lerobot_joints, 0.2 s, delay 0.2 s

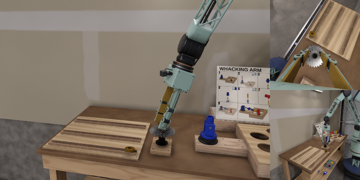R joints -48 28 120 38 27 84, 422 572 128, -10 30 -95, 94 35 1, 57. Torso joints 37. Base. Camera -468 508 519, 94 19 -27, 20 -98 1
{"j1.pos": -47.7, "j2.pos": 28.5, "j3.pos": 119.9, "j4.pos": 37.6, "j5.pos": 27.5, "j6.pos": 84.0, "grip.pos": 33, "t1.pos": 36.7, "forward.pos": 0.0, "left.pos": 0.0, "turn_left.pos": 0.0}

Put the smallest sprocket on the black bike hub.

{"j1.pos": -47.8, "j2.pos": 28.6, "j3.pos": 119.7, "j4.pos": 37.4, "j5.pos": 27.6, "j6.pos": 84.2, "grip.pos": 27, "t1.pos": 36.7, "forward.pos": 0.0, "left.pos": 0.0, "turn_left.pos": 0.0}
